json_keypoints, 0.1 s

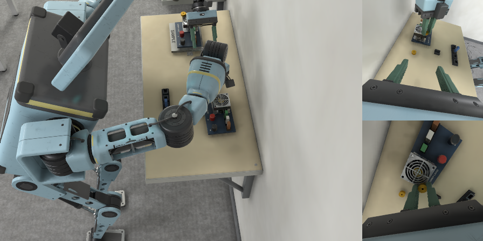R 542 71 71, 0 0 -100, -72 -69 0, 20. L 532 273 119, 4 -81 -58, -100 -5 0, 68. Base. Camera 386 -881 1272, 2 57 -82, 100 -8 -3
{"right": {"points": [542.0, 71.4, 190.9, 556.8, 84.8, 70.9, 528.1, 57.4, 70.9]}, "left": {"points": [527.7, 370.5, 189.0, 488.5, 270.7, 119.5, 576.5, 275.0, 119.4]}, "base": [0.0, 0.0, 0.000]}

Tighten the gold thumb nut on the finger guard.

{"right": {"points": [542.1, 71.5, 188.1, 550.8, 76.6, 68.1, 534.1, 65.5, 68.1]}, "left": {"points": [528.3, 370.7, 188.6, 489.1, 270.8, 119.1, 577.0, 275.2, 119.0]}, "base": [-0.1, 0.1, 0.000]}
